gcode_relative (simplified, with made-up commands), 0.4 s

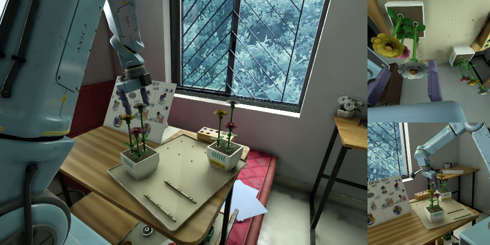R 497 165 1039, 5 -22 -97, 100 1 5, 72. Camera 42 -266 1232, 79 47 -40, 52 -86 0

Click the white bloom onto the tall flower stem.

G91 G1 X-0.7 Y5.2 Z31.7
